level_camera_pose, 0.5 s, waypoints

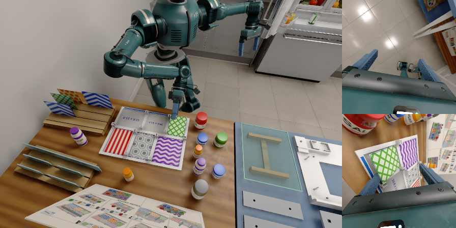R 39 640 495, -15 67 -72, -13 -74 -66, 105. L 464 526 893, 16 95 -25, -84 0 -54, 110. Base. Camera 710, 3 78 62, 100 -3 0
R510660374485567428487426434105 L616631473516595475416500446110 B500500500

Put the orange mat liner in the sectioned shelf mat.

R510660373485567428487426434110
